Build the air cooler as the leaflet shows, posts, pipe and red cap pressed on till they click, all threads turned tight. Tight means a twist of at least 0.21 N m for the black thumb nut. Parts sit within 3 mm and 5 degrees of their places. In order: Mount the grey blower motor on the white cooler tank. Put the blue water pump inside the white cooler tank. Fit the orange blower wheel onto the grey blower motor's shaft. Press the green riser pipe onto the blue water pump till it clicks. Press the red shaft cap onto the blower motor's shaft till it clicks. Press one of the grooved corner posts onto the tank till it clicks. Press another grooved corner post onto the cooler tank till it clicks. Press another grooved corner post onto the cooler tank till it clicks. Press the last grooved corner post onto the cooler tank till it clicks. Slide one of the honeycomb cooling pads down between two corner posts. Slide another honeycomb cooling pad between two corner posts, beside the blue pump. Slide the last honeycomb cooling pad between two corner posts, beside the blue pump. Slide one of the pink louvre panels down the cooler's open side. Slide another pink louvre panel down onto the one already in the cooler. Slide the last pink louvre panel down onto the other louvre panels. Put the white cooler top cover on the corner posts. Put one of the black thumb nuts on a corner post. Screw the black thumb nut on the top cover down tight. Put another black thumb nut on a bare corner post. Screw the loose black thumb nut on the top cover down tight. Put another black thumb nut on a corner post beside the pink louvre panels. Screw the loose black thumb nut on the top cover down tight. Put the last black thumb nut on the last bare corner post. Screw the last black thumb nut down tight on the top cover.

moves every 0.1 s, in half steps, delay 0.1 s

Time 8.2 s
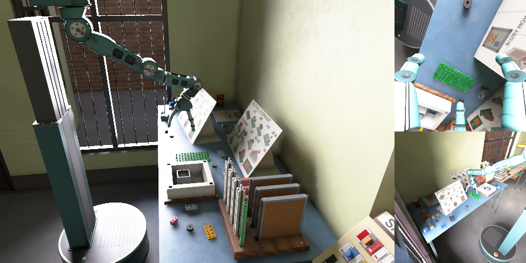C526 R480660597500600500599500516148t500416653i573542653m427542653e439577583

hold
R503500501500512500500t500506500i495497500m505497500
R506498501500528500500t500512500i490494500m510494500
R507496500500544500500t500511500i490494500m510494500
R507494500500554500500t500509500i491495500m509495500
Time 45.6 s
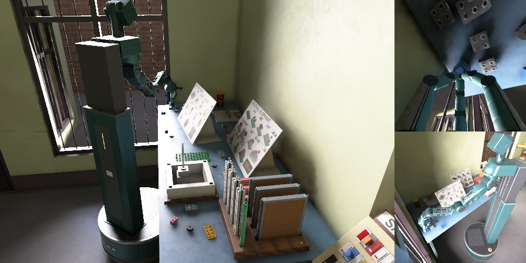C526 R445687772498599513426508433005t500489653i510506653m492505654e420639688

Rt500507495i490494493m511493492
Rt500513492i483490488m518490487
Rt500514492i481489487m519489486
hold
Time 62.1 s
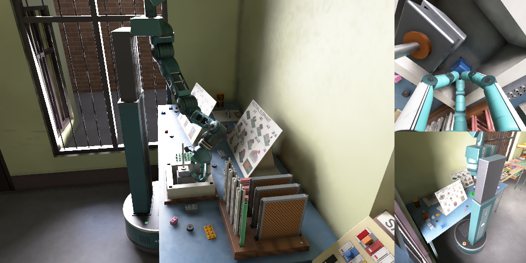C526 R503686504496599487594508533005t500488652i510506652m492504652e487622573

Rt500498500i502501500m498501500
Ri502501500m497502500
R501492502t500498499m496502500
R503482501t500500499m495503501
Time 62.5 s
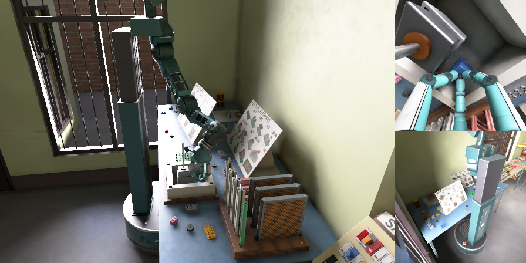C526 R503686504496599487594508533008t500486652i512507652m492505651e487622573

R502474499
R502466499t500501500m497502501
R498456501t500500501i501501500m497502500
R498454501t500499501m498501500
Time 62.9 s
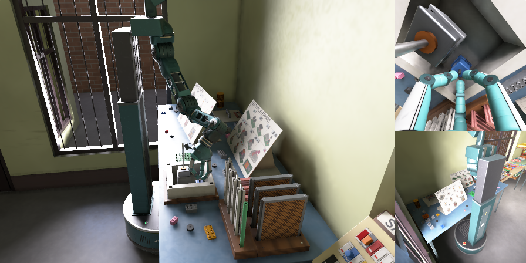C526 R504680504496599487594508533012t500486651i512507652m487507652e487622573

R498470501
R500490500t500499500
hold
Ri501501500
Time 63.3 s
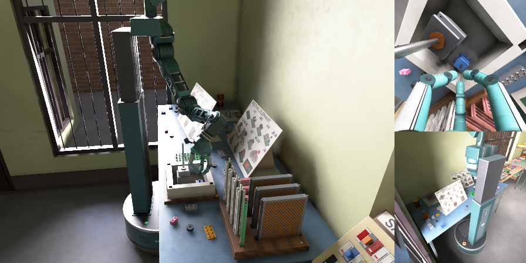C526 R503675504496599487594508533015t500485652i513508652m486508652e487622573

R500498500t500499501
R500490500e500490500
R500474500e500474500
R500460500e500460500
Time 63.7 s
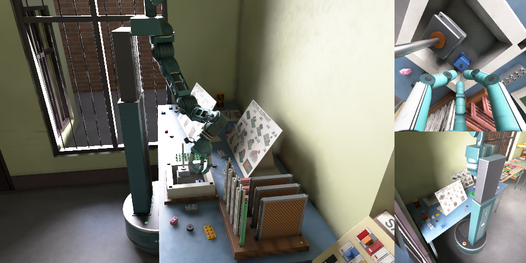C526 R504673504496599487594508533016t500483653i514508652m486508652e487620573

R500448500e500454500
R498446501e500454500
R500448500e500454500
R500454500e500456500
